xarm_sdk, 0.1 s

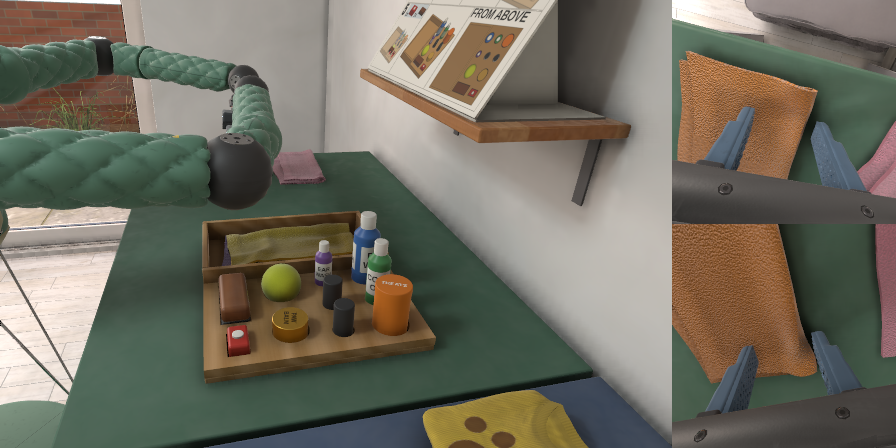R 669 299 27, -10 0 -99, 99 1 -10, 52. L 666 477 28, -10 -1 -100, 100 0 -10, 55. Base. Camera 587 -893 460, 24 86 -44, 97 -25 4
right.set_servo_cartesian([668.6, 299.3, 27.3, -174.0, -0.1, 90.4])
right.set_gripper_position(402)
left.set_servo_cartesian([666.1, 476.7, 28.0, -174.3, 0.3, 90.0])
left.set_gripper_position(425)
base.move(0.0, 0.0, 0.0)

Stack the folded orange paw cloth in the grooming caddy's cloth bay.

right.set_servo_cartesian([669.7, 298.7, 21.1, -174.1, -0.1, 90.4])
left.set_servo_cartesian([666.3, 476.9, 20.8, -174.2, 0.3, 90.0])
